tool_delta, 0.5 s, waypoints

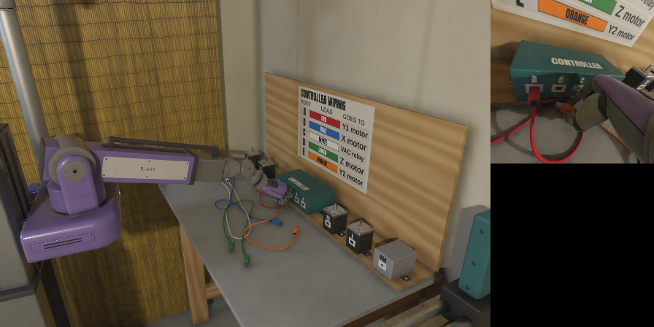R 109 699 1261, 13 92 36, 99 -8 -15, 0, tips 15 36 122, 16 64 122, 6 36 87, -8 31 78, -18 32 70. Base. Camera 716, -2 39 92, 100 4 0

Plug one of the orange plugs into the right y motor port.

R501499500t502517494i502486497m501498495r500499496l502499495
